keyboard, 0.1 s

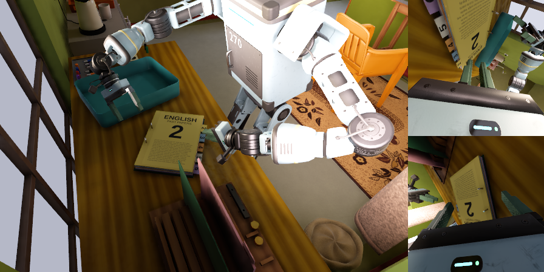R -277 660 737, 47 74 -48, -79 59 14, 110. L 29 678 645, -64 49 60, -46 -86 21, 17. Base. Camera 813, 2 73 68, 100 -2 0

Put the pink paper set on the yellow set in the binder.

L> d1 r10 s11 k3 e4
